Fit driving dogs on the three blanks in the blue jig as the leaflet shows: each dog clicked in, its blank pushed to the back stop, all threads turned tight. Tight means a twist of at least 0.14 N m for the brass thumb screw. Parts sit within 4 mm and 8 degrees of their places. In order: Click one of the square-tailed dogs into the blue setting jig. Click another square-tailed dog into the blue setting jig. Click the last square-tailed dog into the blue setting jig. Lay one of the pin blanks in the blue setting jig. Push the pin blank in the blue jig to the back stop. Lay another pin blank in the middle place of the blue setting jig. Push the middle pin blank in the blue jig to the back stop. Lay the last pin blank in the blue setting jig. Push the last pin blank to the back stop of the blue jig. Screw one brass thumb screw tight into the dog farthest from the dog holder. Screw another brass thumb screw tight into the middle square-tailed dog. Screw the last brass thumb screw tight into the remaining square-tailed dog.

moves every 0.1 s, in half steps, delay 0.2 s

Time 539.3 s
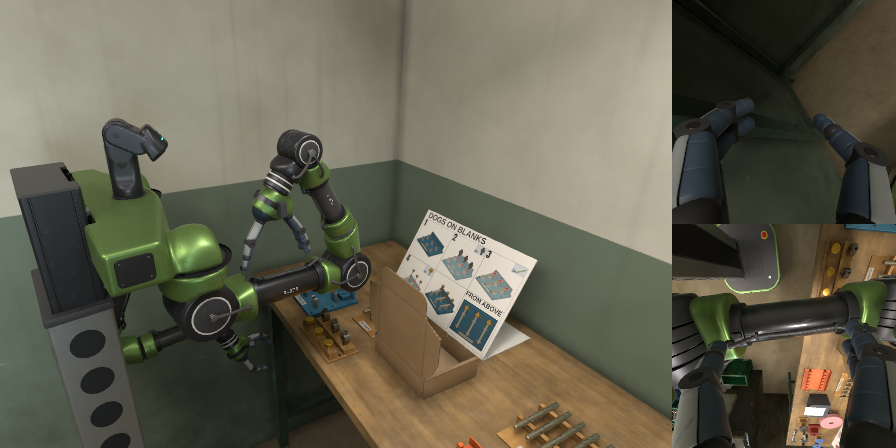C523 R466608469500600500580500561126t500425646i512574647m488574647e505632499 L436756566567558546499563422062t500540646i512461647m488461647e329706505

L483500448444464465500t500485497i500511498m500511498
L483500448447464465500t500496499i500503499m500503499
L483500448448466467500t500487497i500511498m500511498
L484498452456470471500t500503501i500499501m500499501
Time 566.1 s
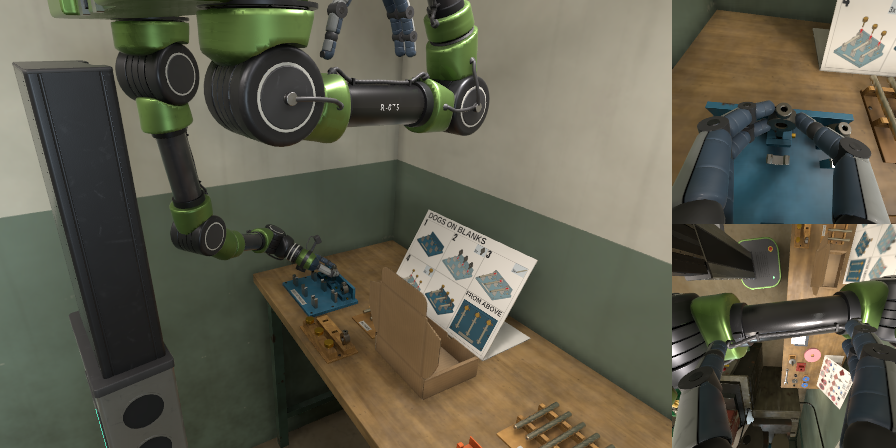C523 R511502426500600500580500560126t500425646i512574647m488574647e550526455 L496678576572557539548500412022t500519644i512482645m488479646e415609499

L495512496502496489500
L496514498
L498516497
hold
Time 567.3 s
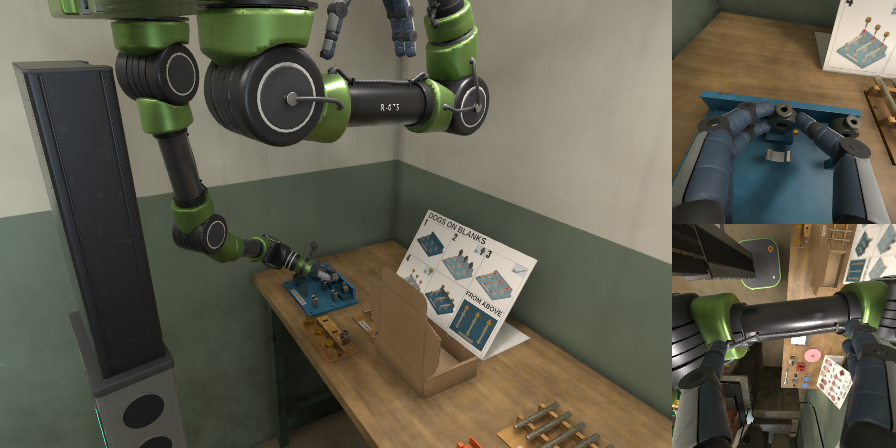C523 R511502426500600500580500560126t500425646i512574647m488574647e550526455 L495683576575552542550498413022t500519644i512482645m488479646e415608501

L498526497
L498532497
L498534497t500475488i500518493m500521492
L498528497
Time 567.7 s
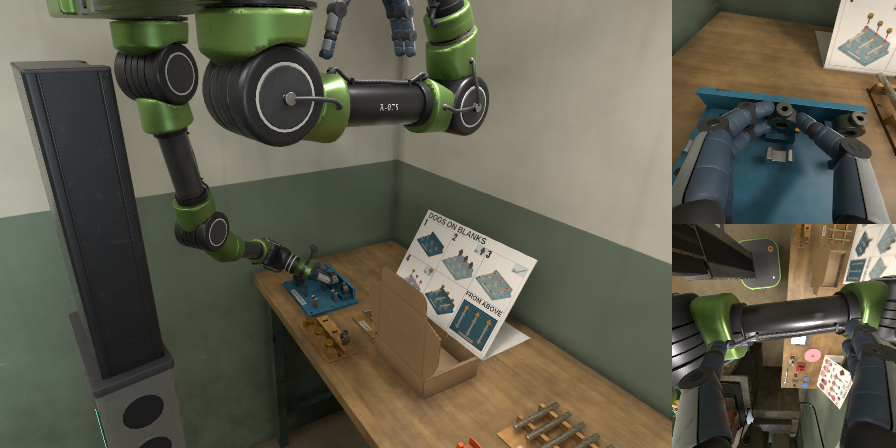C523 R511502425500600500580500560126t500425646i512574647m488574647e550526455 L496685576576550542550498413022t500520644i512481645m488479646e416608503

L498518497
L498508497
L498498497
L498492497t500474488i500519493m500522492
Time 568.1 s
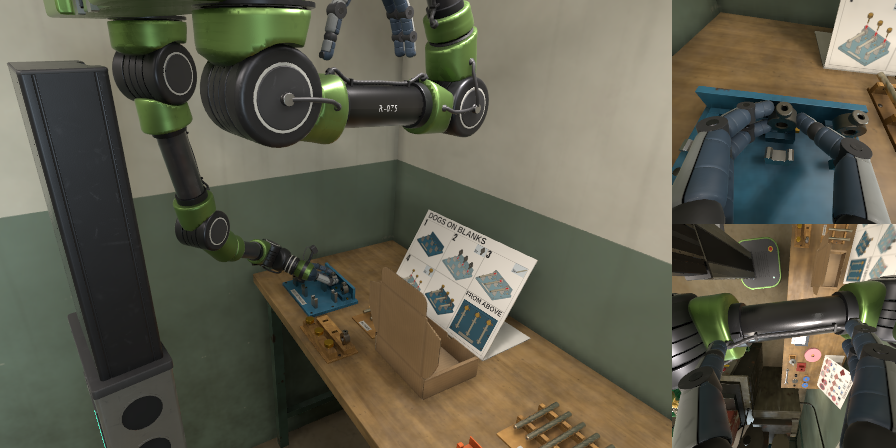C523 R511502425500600500580500560126t500425646i512574647m488574647e550527455 L496685576575550542550498413022t500519643i512481645m488479646e416608503

L498488497
L498486497
hold
hold
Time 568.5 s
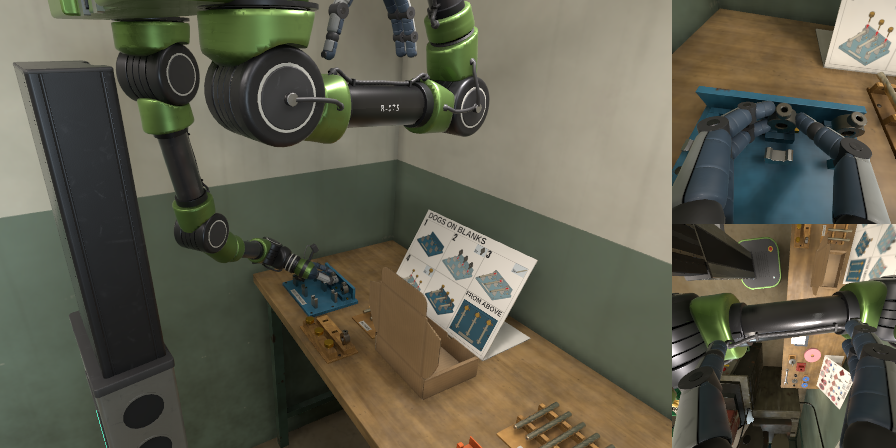C523 R512502427500600500580500560126t500425646i512574647m488574647e550526455 L496684576575552541550498413021t500519643i512482645m488479646e415608501

Li500517493m500524490
Lt500476489i500516494
hold
Lt500477490
L499494498t500488495i500508497m500512496
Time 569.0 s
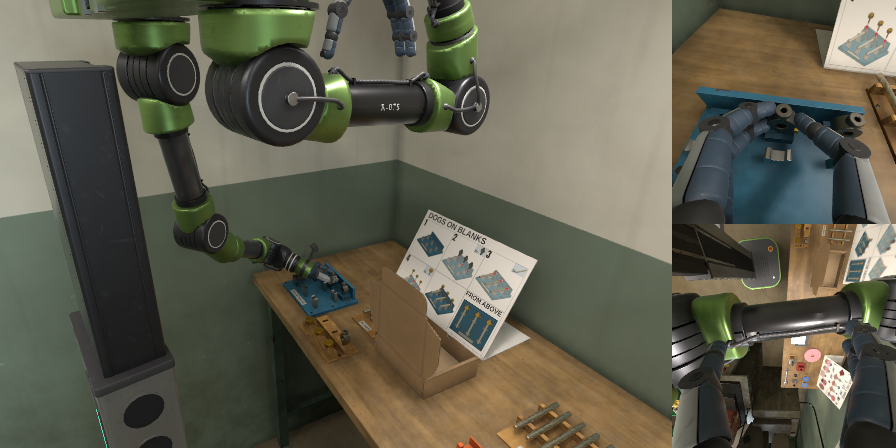C523 R511502427500600500580500560126t500425646i512574647m488574647e550526455 L495684576575552541550497413020t500518643i512484645m488478647e415608501

L499498498t500499500i500499500m500501500
L492496496t500501500i500498500m500498500
L482486489t500502500i500497500m500497500
L471472481t500503500i500495501m500497500
L466454478t500506501i500493501m500496500
L468440464t500506501i500493501
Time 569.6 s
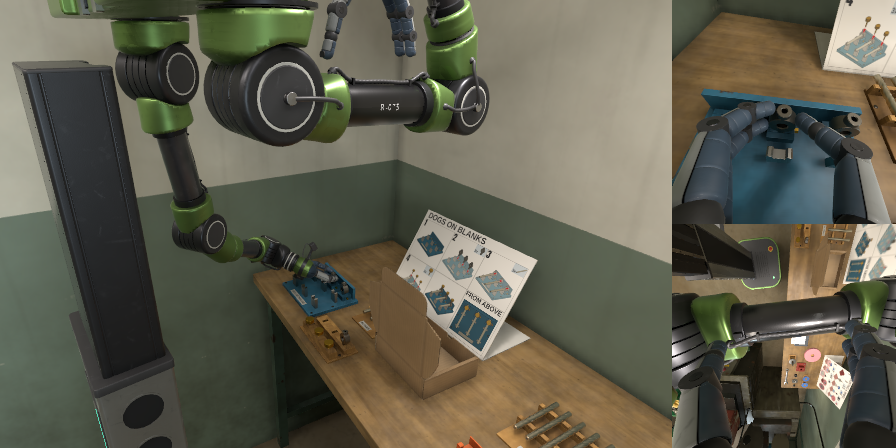C523 R511502426500600500580500560126t500425646i512574647m488574647e550526455 L494682575575551542550498413025t500521644i512481645m488475647e415608500

L474438435500502503500t500505501i500494501
L484450405t500503501
L497470382500502503500t500502501
L506486371i500498500
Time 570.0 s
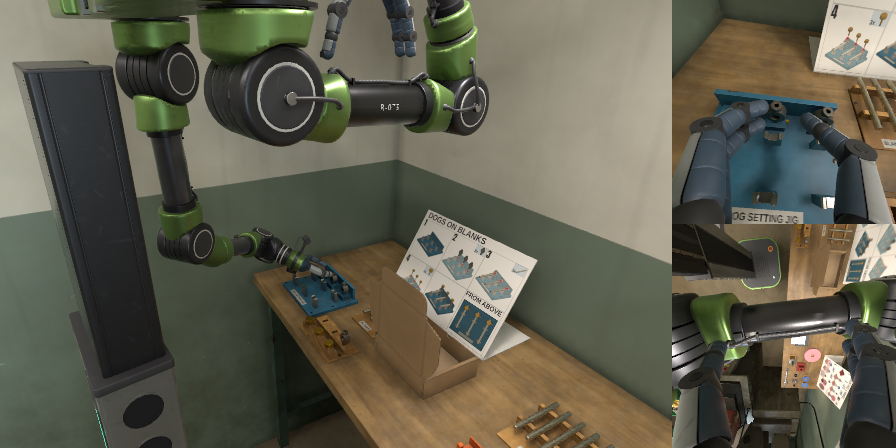C523 R511502426500600500580500560126t500425646i512574647m488574647e550526455 L489672566574553541549498413037t500527645i512474646m488472647e408610485

L511496364500502503500t500501500i500499500
L510500363
L510500363500502503500
L510500363
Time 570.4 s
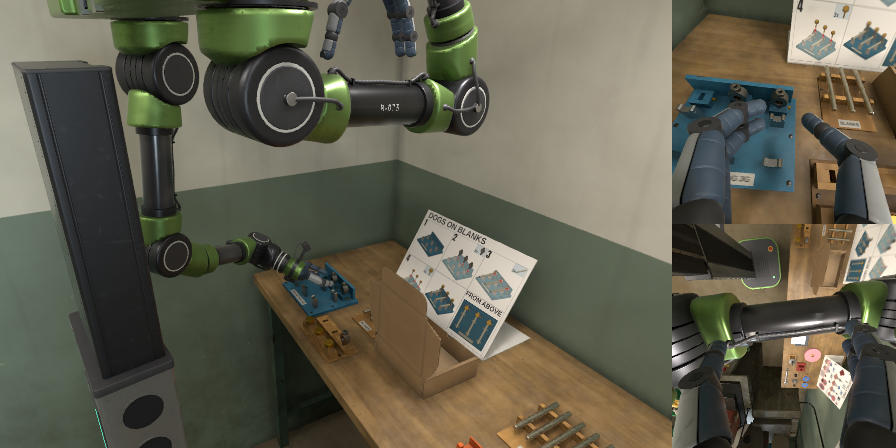C523 R511502426500600500580500560126t500425646i512574647m488574647e550526455 L491671547574554541549499413039t500529646i512472646m488472647e401608473

L511500364500502503500
L511500364
L511500364498502501500
L510502366498502501500
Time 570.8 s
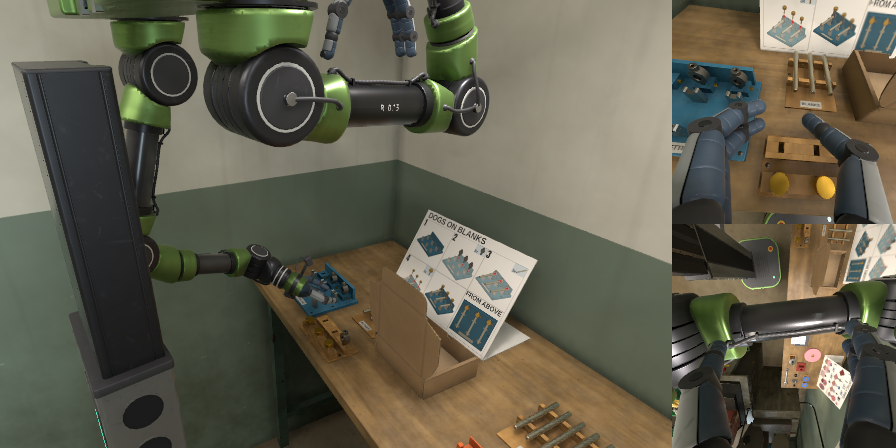C523 R511502426500600500580500560126t500425646i512574647m488574647e550526455 L493671525572556540549500413040t500529645i512472646m488472647e387604465

L508508370
L505514386
L503520410500502500500
L500520440
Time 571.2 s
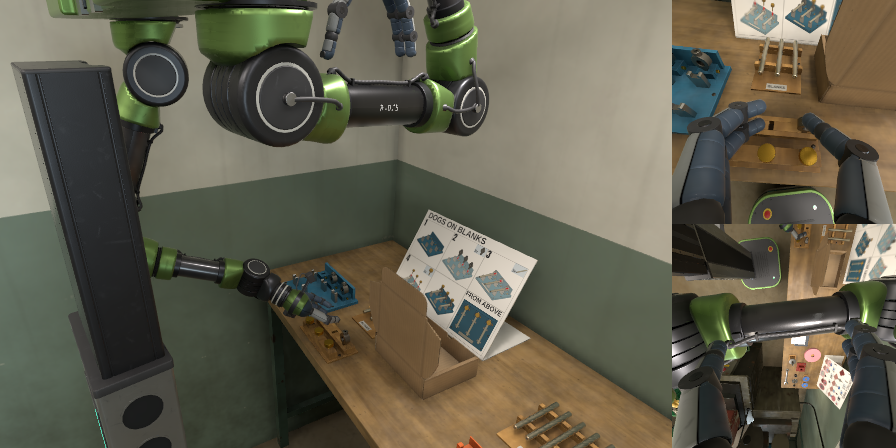C523 R511502426500600500580500560126t500425646i512574647m488574647e550526455 L495672503572557540548500413040t500529645i512472646m488472647e372601475

hold
hold
hold
hold
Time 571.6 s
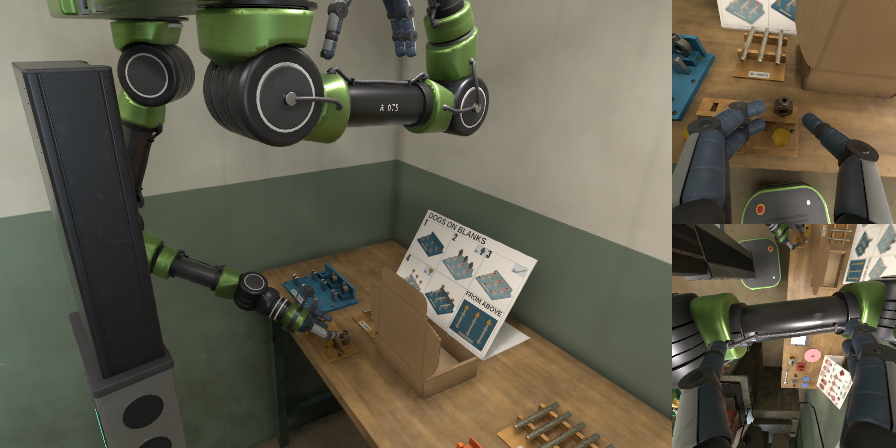C523 R512502426500600500580500560126t500425646i512574647m488574647e550526455 L495675493572557540548500412040t500529645i512472646m488472647e371601487

hold
L511514504498502501500
L520528510498504501500
L530540517500506500500
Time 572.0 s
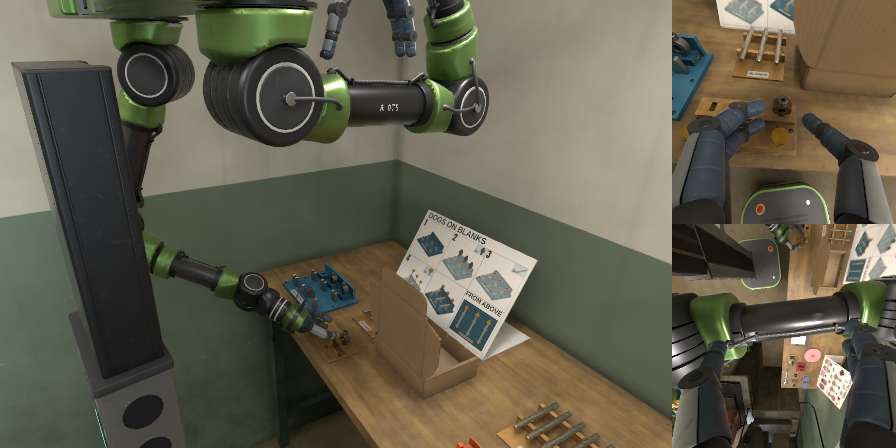C523 R511502426500600500580500560126t500425646i512574647m488574647e550526455 L495675493572557539547500412040t500529645i512472646m488472647e371602486

L533544518500508500500
L530536517
L525528514
L518522511
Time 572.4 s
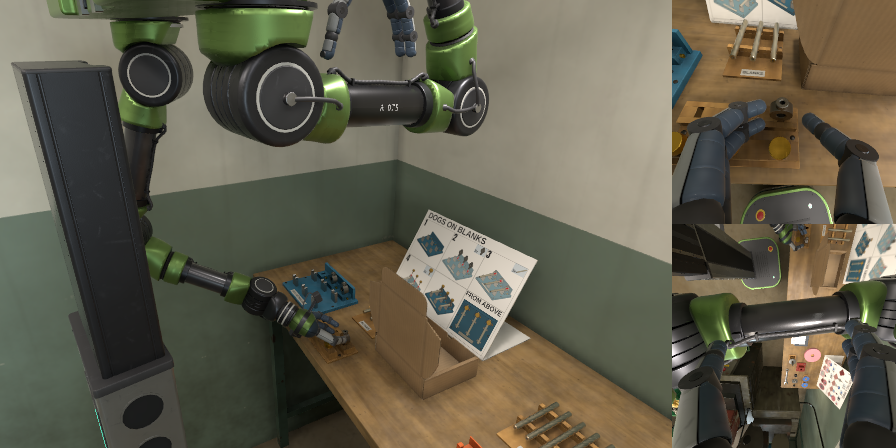C523 R512502426500600500580500560126t500425646i512574647m488574647e550526455 L501682496574557536544500410040t500529645i512472646m488472647e379605483

L516518508
L509512506
hold
hold
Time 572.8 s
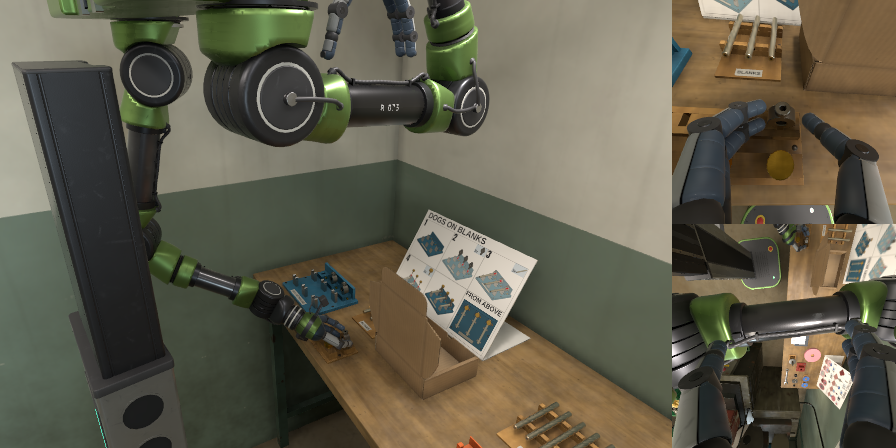C523 R511502426500600500580500560126t500425646i512574647m488574647e550526455 L504685498574557536544500410040t500529645i512472646m488472647e384606483

L499500498
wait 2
Lt500495500i500508500m500506499
Li500510500
Lt500495500i500505500m500506500
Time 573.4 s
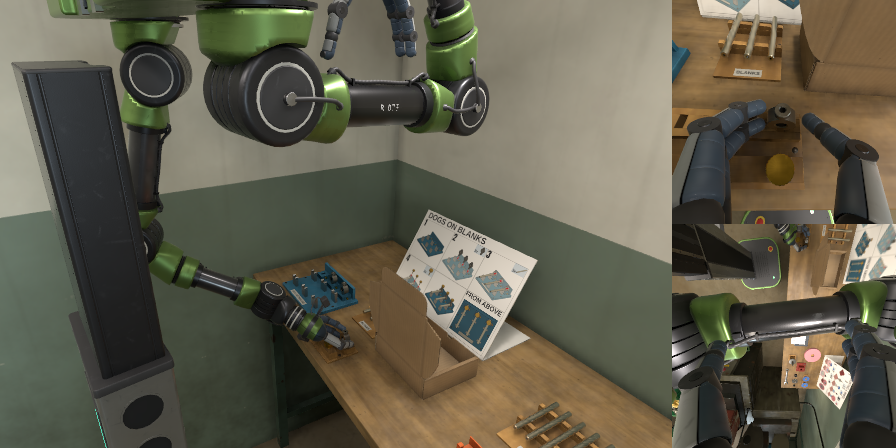C523 R511502426500600500580500560126t500425646i512574647m488574647e550526455 L504686498574558536544500410040t500529645i512472646m488472647e384606483

Lt500495500i500505500m500505500
Lt500495500i500499500m500504500
Lt500496499i500504499m500503499
Lt500487495i500511496m500510497
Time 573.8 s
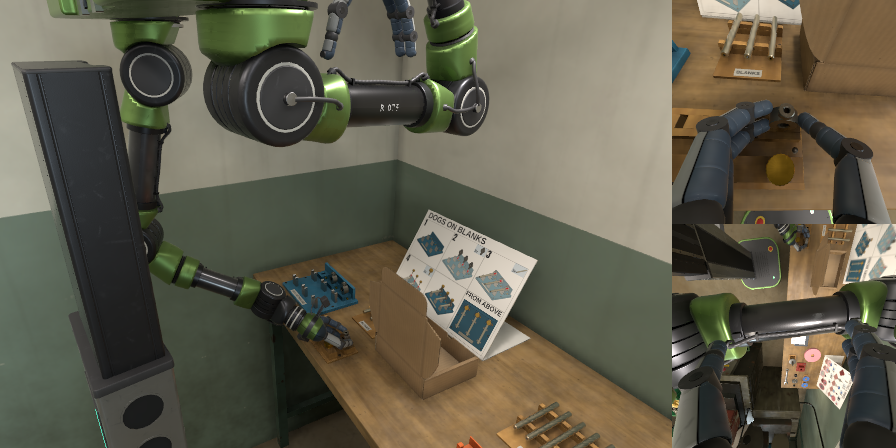C523 R511502426500600500580500560126t500425646i512574647m488574647e550526455 L504686498574558536544500410027t500523646i512479647m488478647e384606483

Lt500479490i500519493m500517493
L499488498m500517494
L499470498t500480491i500518493m500518493
L497442500t500479492i500519493m500520493
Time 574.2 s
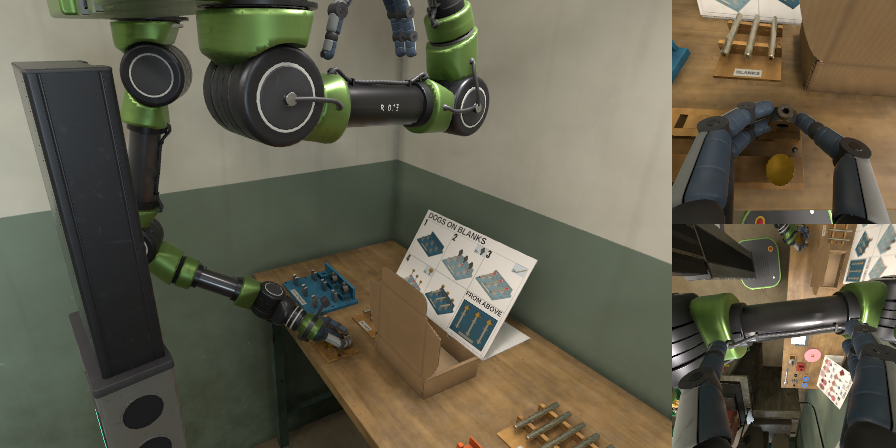C523 R512502426500600500580500560126t500425646i512574647m488574647e550526455 L504685498573558536544500410023t500520644i512481646m488479646e384606483

L497416502t500479491i500520492
L492410523t500478490i500521492m500521492
L487422560
L482448596502498499500
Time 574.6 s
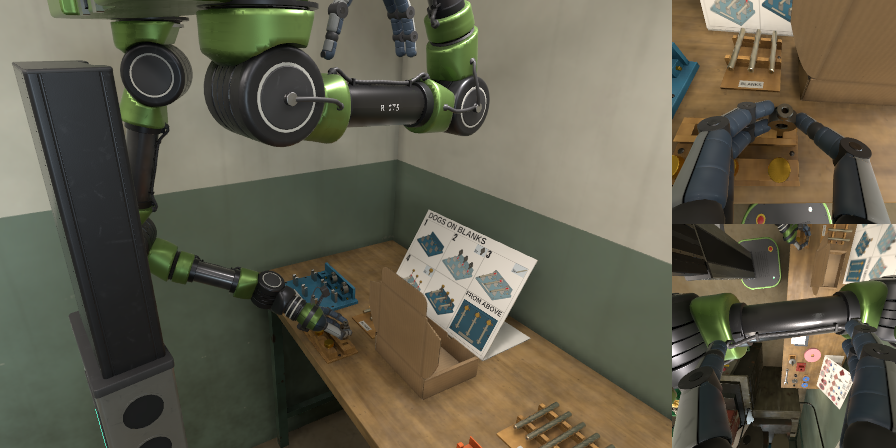C523 R511502426500600500580500560126t500425646i512574647m488574647e550526455 L504674499574558536544500410022t500520644i512481646m488479646e379604481

L478472621i500520492
L476486632
L474494636500496500500
L473496637t500479491i500518493
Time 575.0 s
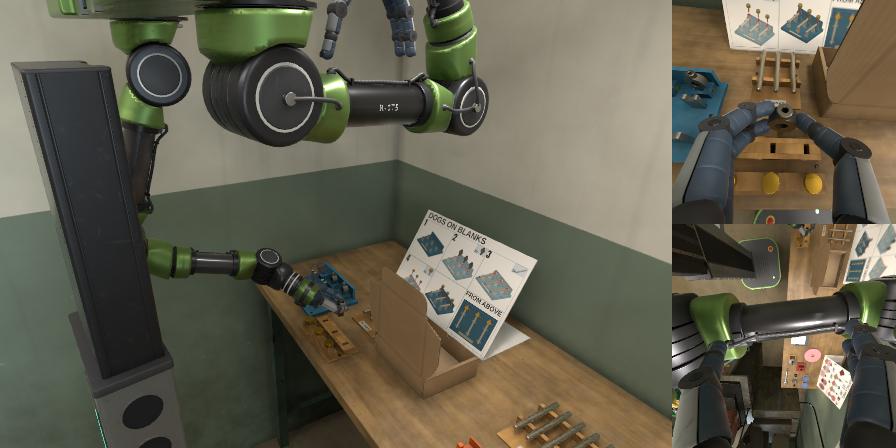C523 R511502426500600500580500560126t500425646i512574647m488574647e550526455 L501668514574557536544500410022t500519644i512482646m488479646e380604473

L473498637
L473498637
L473498637
L473498637501496502500
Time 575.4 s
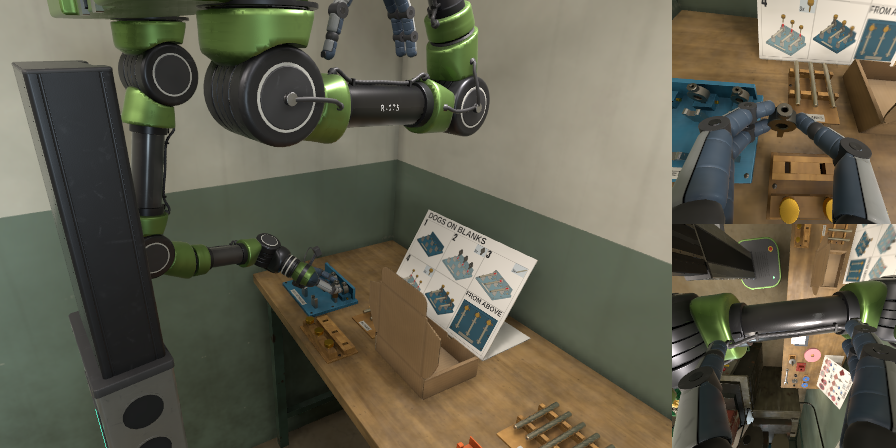C523 R512502426500600500580500560126t500425646i512574647m488574647e550526455 L497667537573557537545499411022t500519644i512482646m488479646e393607470

L473498637
L474496636
L474496636
L474498636500498500500
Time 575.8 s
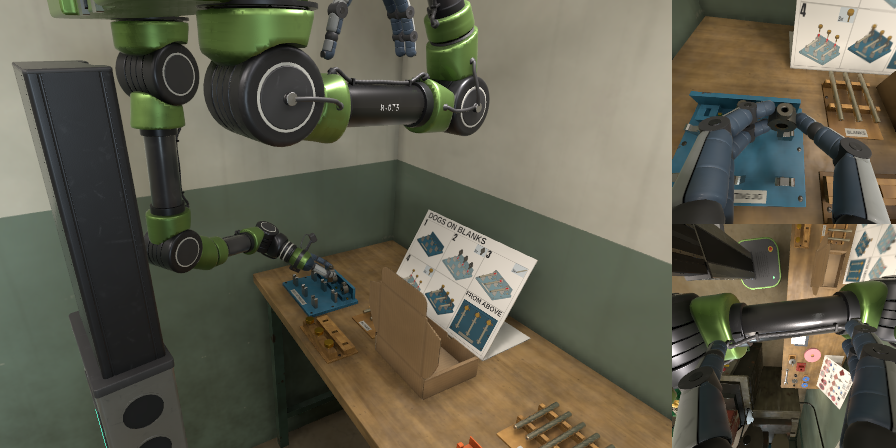C523 R511502426500600500580500560126t500425646i512574647m488574647e550526455 L493668560573557538546500411022t500519644i512482646m488479646e405609479

L473500635t500480492m500520492
L475510618500496500500
L481530592
L487546557501498502500
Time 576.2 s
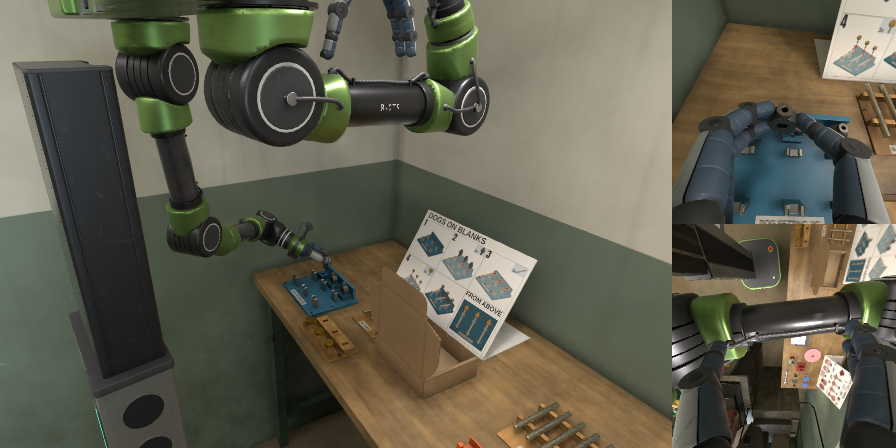C523 R511502426500600500580500560126t500425646i512574647m488574647e550526455 L489668583573557538546500411022t500520644i512482646m488479646e413609497

L491552529
L496544508
hold
L499510498
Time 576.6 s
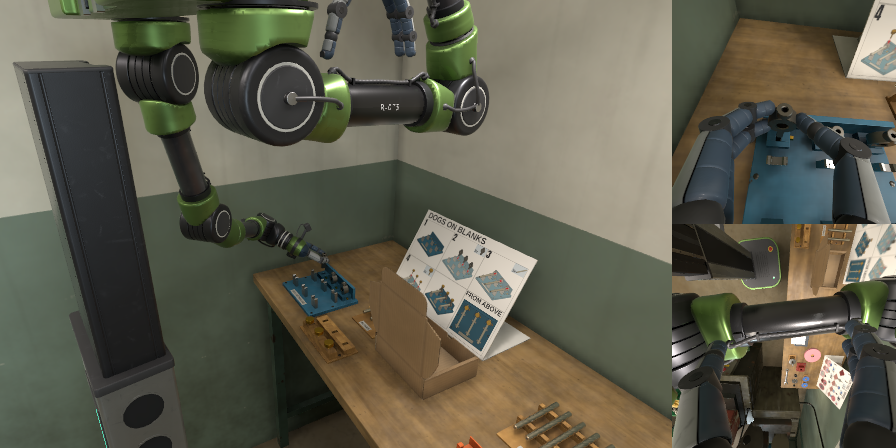C523 R511502427500600500580500560126t500425646i512574647m488574647e550526455 L487675593572557539547500412022t500520644i512482646m488479646e416606511

hold
hold
hold
L498502497501498494500
L496504495503498488500
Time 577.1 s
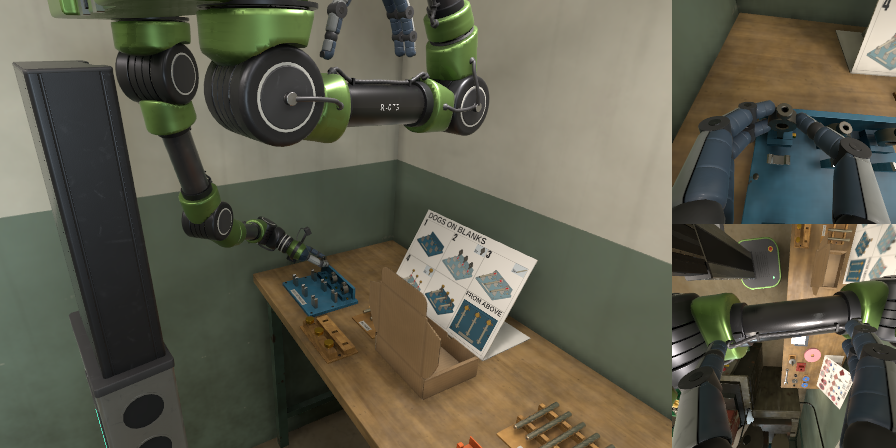C523 R511502426500600500580500560126t500425646i512574647m488574647e550526455 L487678593572557539547500412022t500520644i512482646m488479646e417606513

L495508496504496485500
L493508498504496485500
L495514496
L498516497
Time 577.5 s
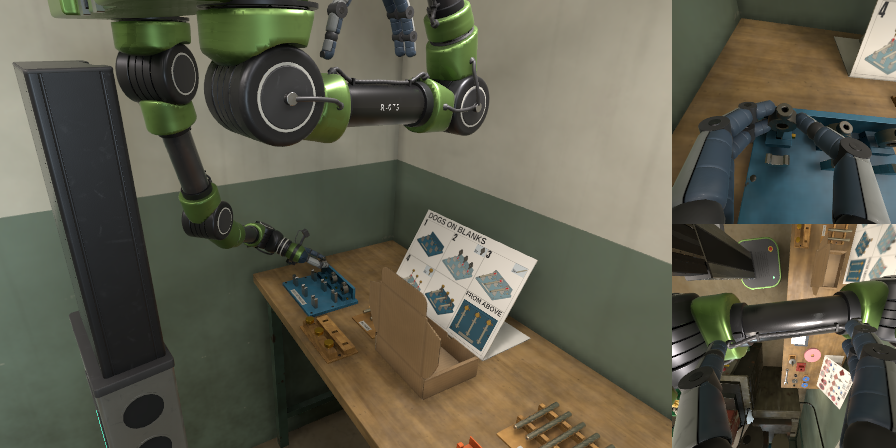C523 R511502426500600500580500560126t500425646i512574647m488574647e550526455 L487679592575552541549498413022t500520644i512482646m488479646e417605513

L499512498
hold
hold
hold
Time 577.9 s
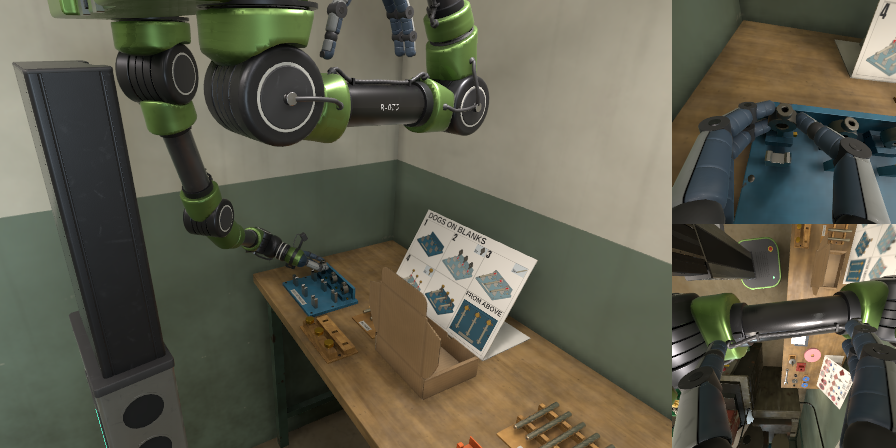C523 R511502426500600500580500560126t500425646i512574647m488574647e550526455 L487682593576550542549497413022t500520644i512482646m488479646e417605516

L499498496
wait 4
L499498496
hold
hold
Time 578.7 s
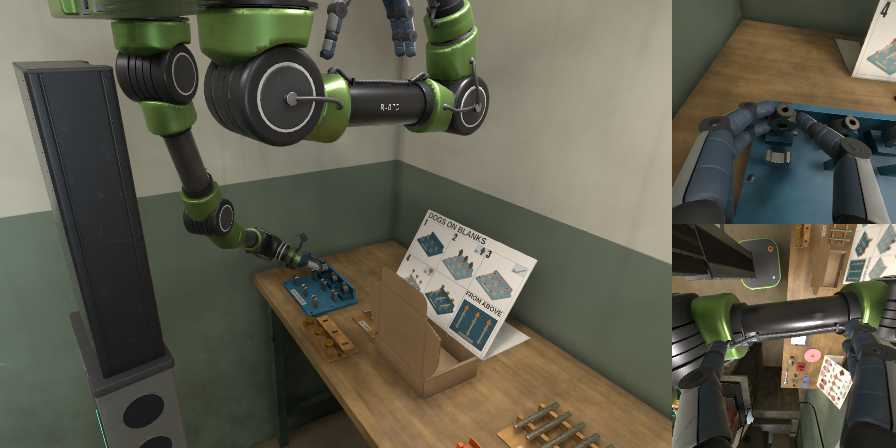C523 R511502426500600500580500560126t500425646i512574647m488574647e550526455 L487682592576550542549497413022t500520644i512482646m488479646e417605516

L500504497
L499514496
L500522497
L500526497t500481493m500521492
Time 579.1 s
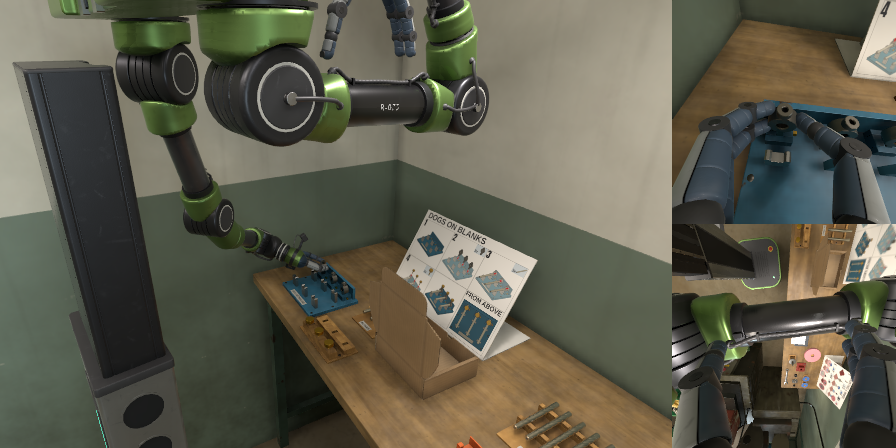C523 R511502426500600500580500560126t500425646i512574647m488574647e550526455 L487682592576550542549497413022t500520644i512482646m488479646e417604517

L500528497
L498532494500500500500
Lt500478490m500518493
hold
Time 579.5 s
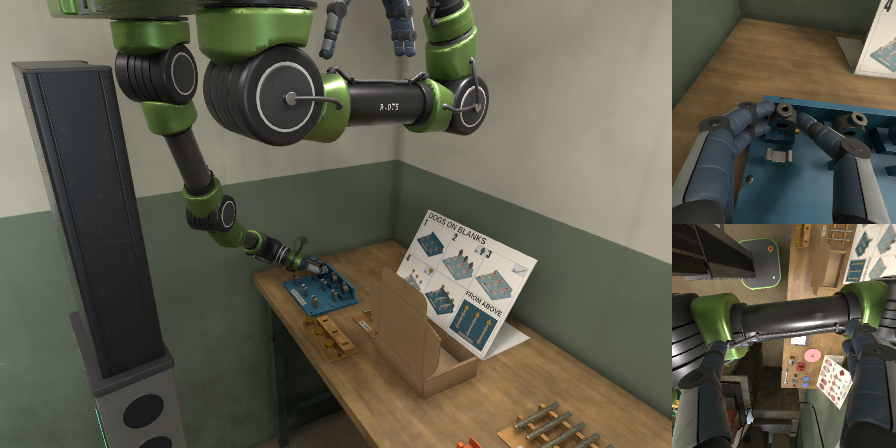C523 R511502426500600500580500560126t500425646i512574647m488574647e550526455 L487685593577548542549498413022t500520644i512482646m488480646e418602522

L501518494
L501506494t500475489i500521492m500520493
L500496493t500474488i500522491m500521492
L498490494
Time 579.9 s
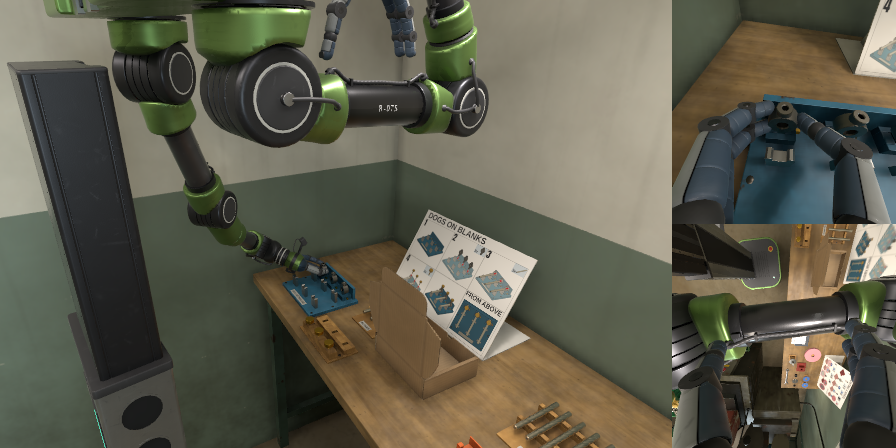C523 R511502425500600500580500560126t500425646i512574647m488574647e550527455 L487685593577547543549498413023t500520644i512481646m488480645e419602523

L498486494
L499484496m500523491
hold
hold
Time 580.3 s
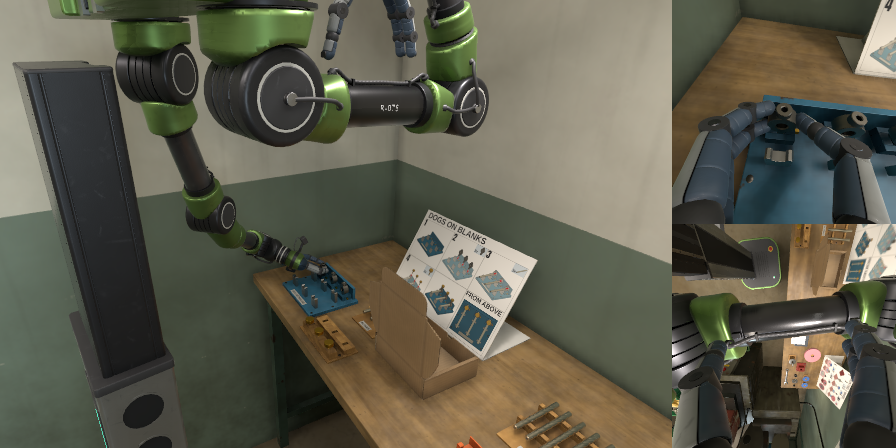C523 R512502427500600500580500560126t500425646i512574647m488574647e550526455 L487684593576550542549497413022t500519643i512482646m488479646e417604517

L499486496t500477489i500520492m500523491
hold
Lt500479491i500518493m500523491
hold
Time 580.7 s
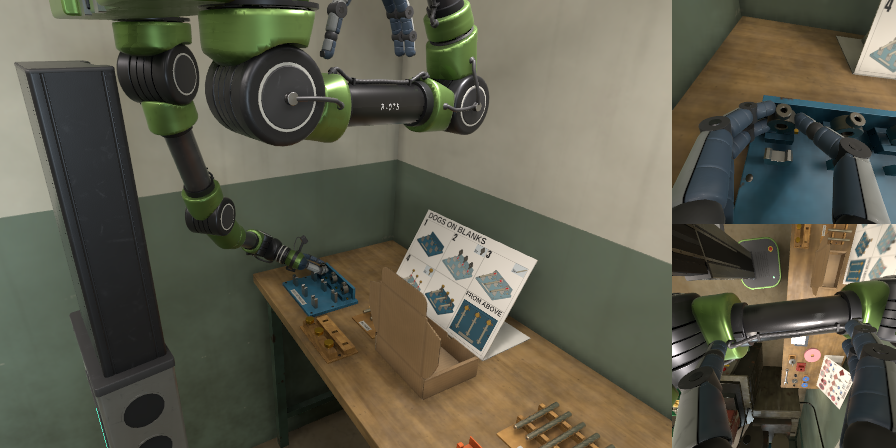C523 R511502427500600500580500560126t500425646i512574647m488574647e550526455 L487684592576550542549497413021t500518643i512483646m488478647e417604517

L499492496t500489496i500509497m500512496
L499496496t500500499i500501500m500501500
L492492493t500502500i500499500m500499500
L483482488t500503500i500498500m500498500
L472462483498500504500
L466438478494502509500t500501500
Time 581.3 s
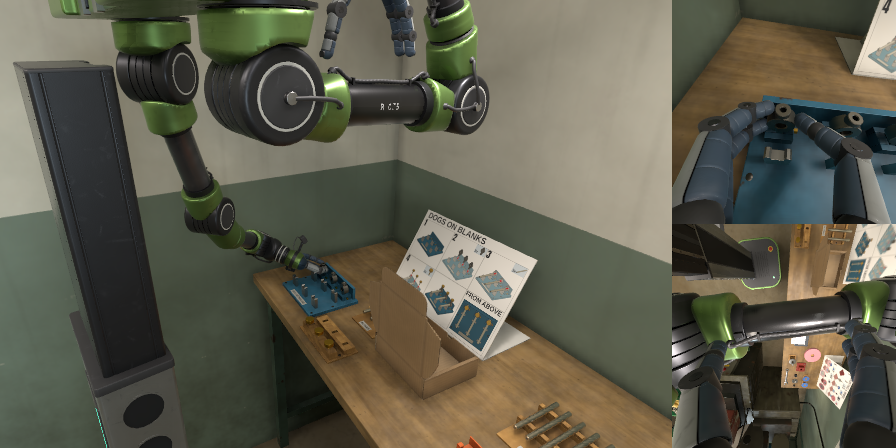C523 R511502426500600500580500560126t500425646i512574647m488574647e550526455 L486683592576549542549497413025t500520643i512481646m488475647e417604517

L485426466488502521500i500497500
L522434446483502535500t500502501i500496500
L562452426478500544500t500503501
L592472416477500547500t500503502
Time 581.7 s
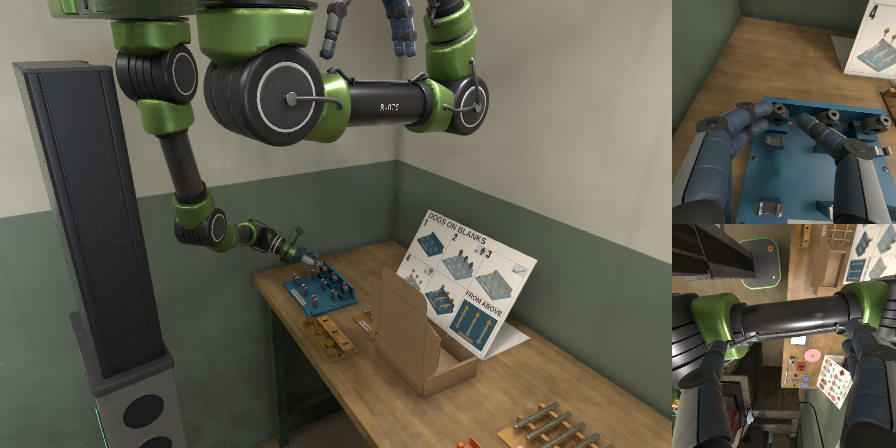C523 R511502426500600500580500560126t500425646i512574647m488574647e550526455 L483674588573557539549497413027t500521643i512479646m488475647e414607507

L607486413476500545500t500503501
L613492414476502545500
L616494414476502545500
L614494413475502546500
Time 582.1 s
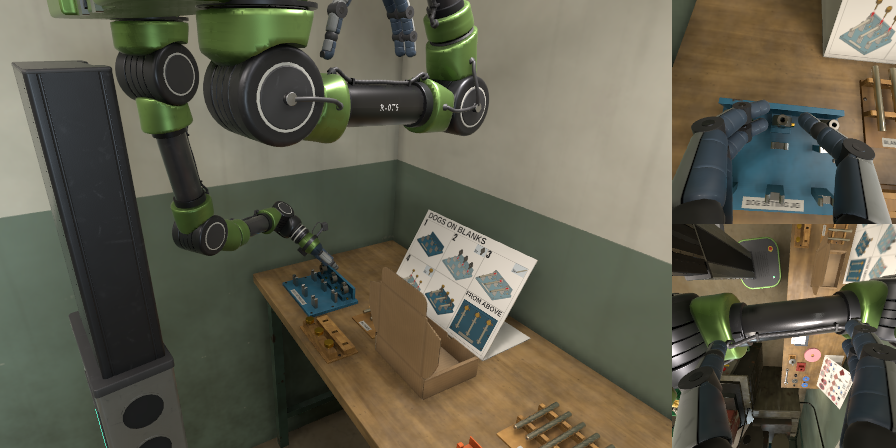C523 R512502426500600500580500560126t500425646i512574647m488574647e550526455 L499670572552581528549499413033t500525645i512476646m488475647e417608500

L616496411475502546500
L616496411475502546500
L613502414478502541500
L607512416482502533500
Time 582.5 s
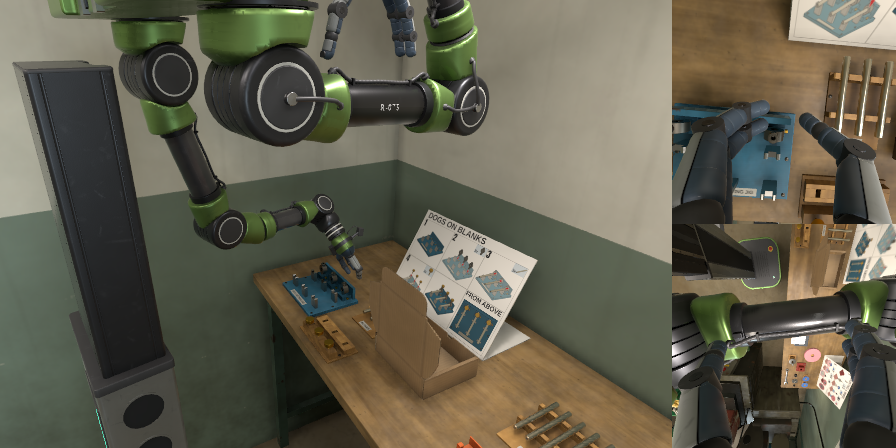C523 R511502426500600500580500560126t500425646i512574647m488574647e550526456 L518671558528595515548500412033t500526645i512476646m488475647e431605507

L588526427487500522500
L563538443
L535536464496500505500
L516524481
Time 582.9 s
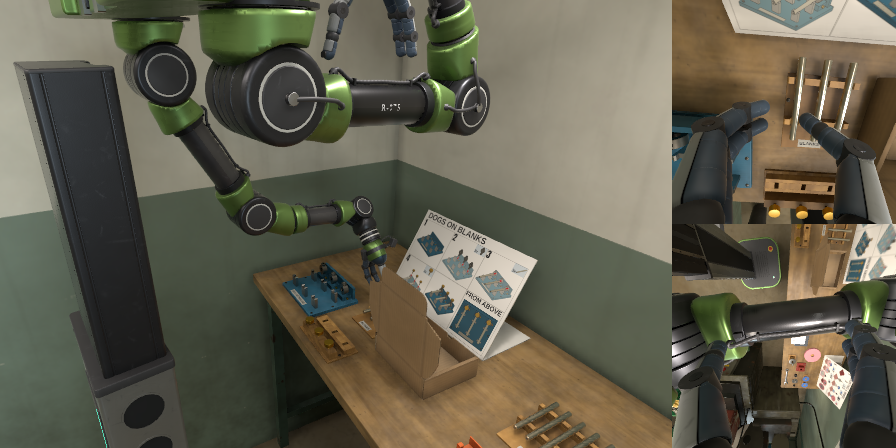C523 R512502426500600500580500560126t500425646i512574647m488574647e550526455 L533674547513599508548500412033t500526645i512476646m488475647e445599511

hold
hold
hold
hold
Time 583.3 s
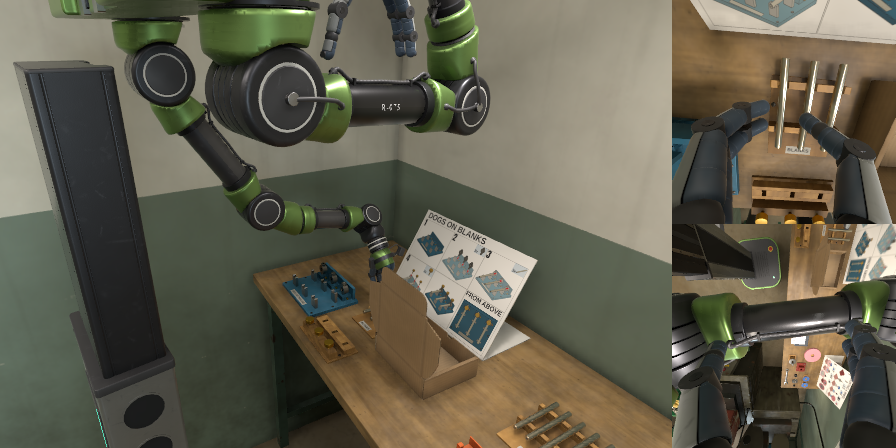C523 R511502426500600500580500560126t500425646i512574647m488574647e550526455 L536678543512599507547500412033t500526645i512476646m488475647e450596512

hold
hold
L497498500
L496498501
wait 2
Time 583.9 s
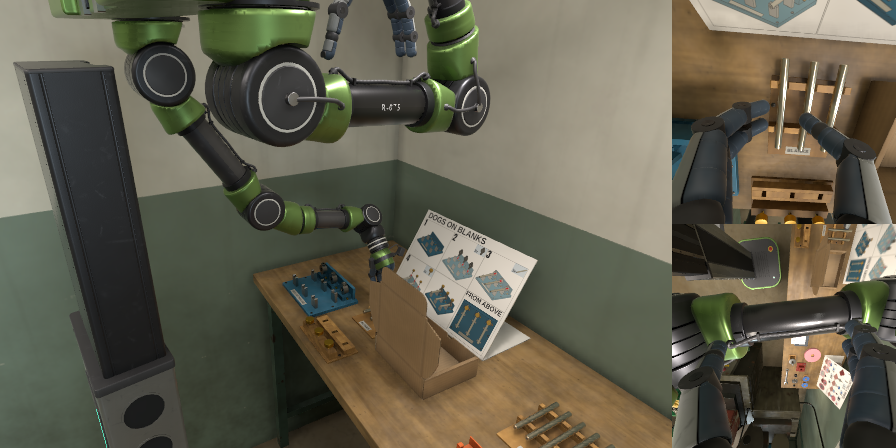C523 R512502426500600500580500560126t500425646i512574647m488574647e550526455 L536678544512599507547500412033t500526645i512476646m488475647e450596512

hold
L499516498t500497500i500503500m500505499
L496532498t500496500i500504500m500506499
L496540498t500496500
L496538498
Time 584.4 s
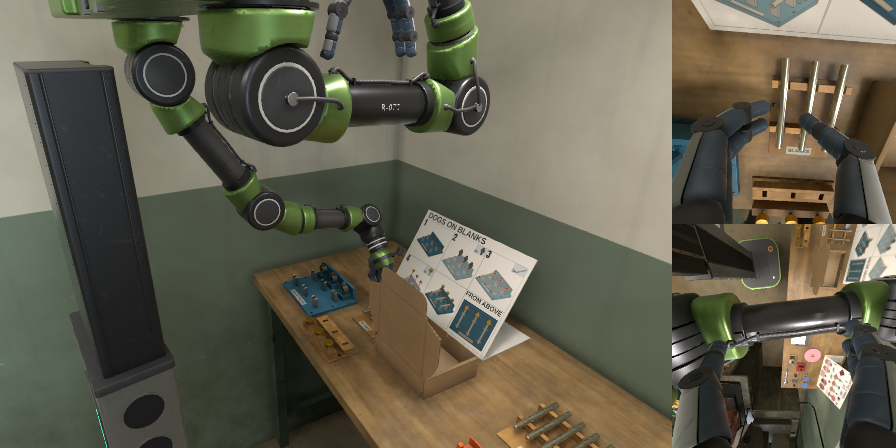C523 R511502426500600500580500560126t500425646i512574647m488574647e550526455 L536679544512599507548500412030t500524645i512477646m488477647e451596513

L499534498t500490497i500507498m500508498
L497530500t500497500i500502500m500502500
L496526498t500492497i500506498m500507498
L497522500t500504501i500497501m500497501
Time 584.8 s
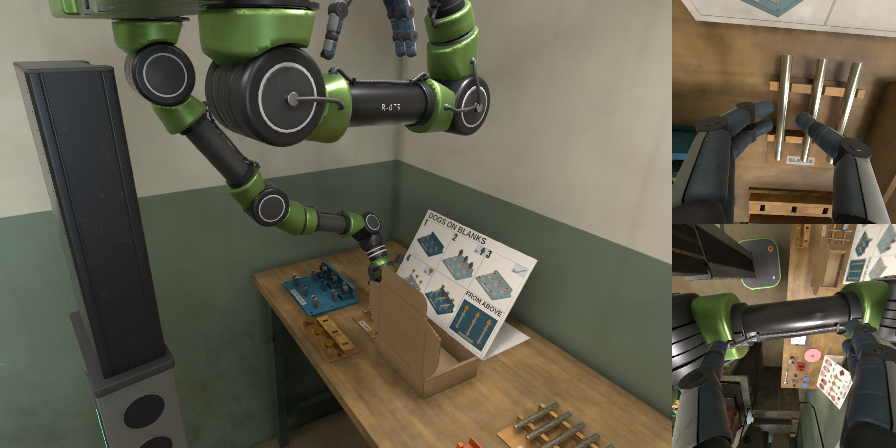C523 R512502426500600500580500560126t500425646i512574647m488574647e550526455 L536686544512599506547500412018t500518644i512482645m488483646e454593514

L498516497t500504501
Lm500495502
Lm500497501
L497498500t500501501
